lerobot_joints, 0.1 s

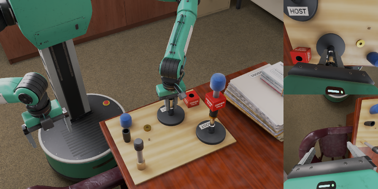R joints 83 39 -73 89 -96 102 -131, 651 -224 247, 0 0 -100, 0 100 0, 110. L joints 88 44 -108 93 87 -71 -146, 615 264 66, 0 0 -100, -27 -96 0, 24. Torso joints 616. Camera 1372 -248 1036, -64 32 -70, 50 86 -6
{"right_j1.pos": 82.8, "right_j2.pos": 38.7, "right_j3.pos": -73.0, "right_j4.pos": 89.2, "right_j5.pos": -96.2, "right_j6.pos": 101.8, "right_j7.pos": -131.1, "right_grip.pos": 100, "left_j1.pos": 88.0, "left_j2.pos": 44.3, "left_j3.pos": -107.9, "left_j4.pos": 93.1, "left_j5.pos": 87.2, "left_j6.pos": -70.8, "left_j7.pos": -146.4, "left_grip.pos": 22, "t1.pos": 616.4}

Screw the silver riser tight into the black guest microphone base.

{"right_j1.pos": 82.8, "right_j2.pos": 38.7, "right_j3.pos": -73.0, "right_j4.pos": 89.2, "right_j5.pos": -96.2, "right_j6.pos": 101.8, "right_j7.pos": -131.1, "right_grip.pos": 100, "left_j1.pos": 88.0, "left_j2.pos": 44.2, "left_j3.pos": -107.9, "left_j4.pos": 93.0, "left_j5.pos": 87.2, "left_j6.pos": -70.8, "left_j7.pos": -146.4, "left_grip.pos": 33, "t1.pos": 616.5}
